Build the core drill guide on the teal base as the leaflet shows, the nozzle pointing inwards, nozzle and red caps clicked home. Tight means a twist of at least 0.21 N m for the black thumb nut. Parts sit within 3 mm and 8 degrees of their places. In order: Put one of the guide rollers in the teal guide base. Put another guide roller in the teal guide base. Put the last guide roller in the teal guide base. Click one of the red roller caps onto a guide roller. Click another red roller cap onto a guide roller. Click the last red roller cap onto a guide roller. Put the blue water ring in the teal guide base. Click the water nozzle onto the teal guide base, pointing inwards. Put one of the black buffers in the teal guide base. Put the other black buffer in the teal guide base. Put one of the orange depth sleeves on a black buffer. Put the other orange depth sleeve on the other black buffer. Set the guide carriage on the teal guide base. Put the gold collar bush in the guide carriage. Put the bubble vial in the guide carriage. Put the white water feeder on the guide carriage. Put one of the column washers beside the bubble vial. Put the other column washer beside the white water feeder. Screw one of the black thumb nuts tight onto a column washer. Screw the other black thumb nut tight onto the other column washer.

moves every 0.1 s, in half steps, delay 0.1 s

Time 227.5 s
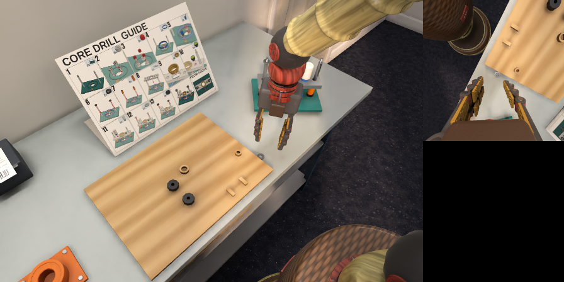C551 R533652379500600501408500540050e561509310

R500558500499534501500
R503544497
R503520497
R501506496
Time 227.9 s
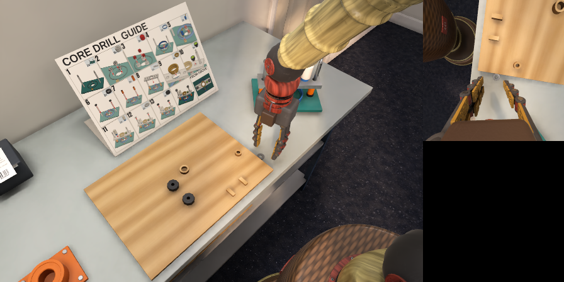C551 R533663379500600500418500558050e558512317

hold
hold
R500512497
R498528496
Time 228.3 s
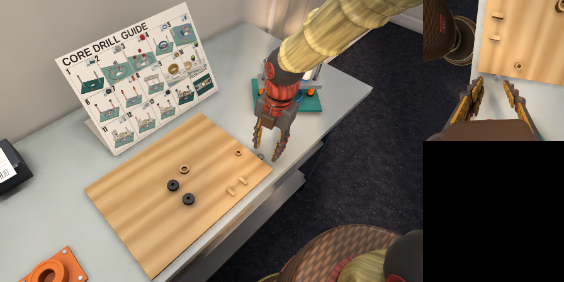C551 R533663379500600500418500558050e558513317

R498534496
R499526499
R501512499
hold
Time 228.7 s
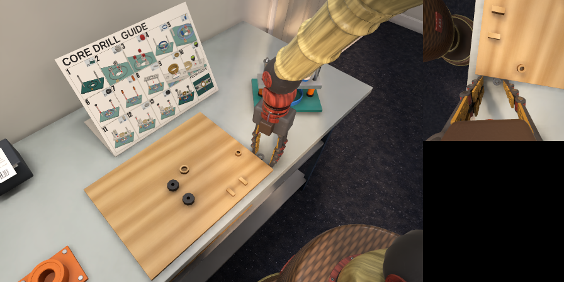C551 R533670379500600500418500557050e556515321

R503502497501500499490
R503502497500500500461
hold
R503502497500500500500
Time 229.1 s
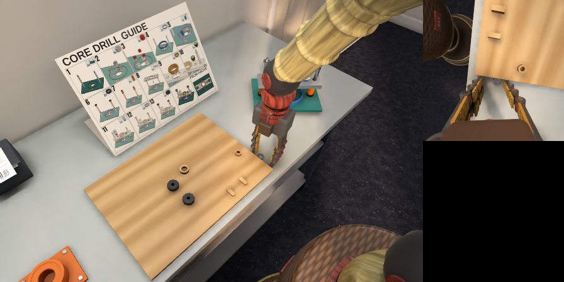C551 R533670379500600500418500557050e556515321

hold
hold
R501502499
hold
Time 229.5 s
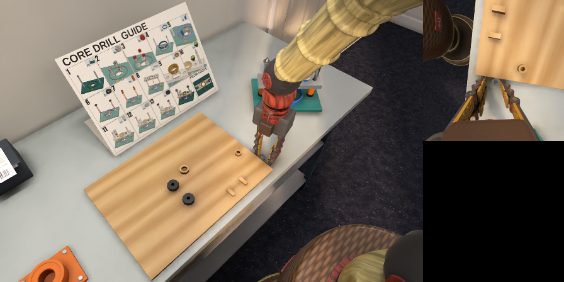C551 R533670379500600500418500557021e556515321

hold
hold
hold
hold
